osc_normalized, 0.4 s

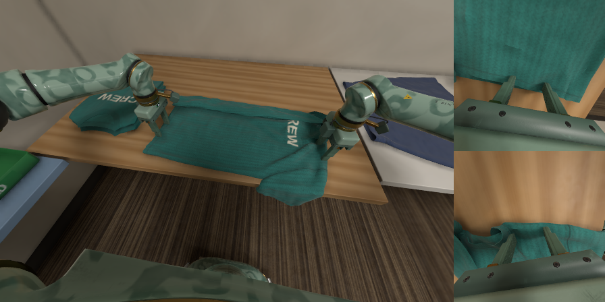R 547 -266 20, 0 0 -100, -100 -7 0, 56. L 564 315 21, 0 0 -100, -100 8 0, 56. Base. Head 9 54. Camera 189 11 447, 58 9 -81, 15 -99 0

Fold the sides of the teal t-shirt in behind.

[-0.002, -0.001, -0.037, 0.000, 0.000, 0.000, -0.02, 0.002, 0.001, -0.039, 0.000, 0.000, 0.000, -0.02, 0.000, 0.000, 0.000, 0.000, 0.000]
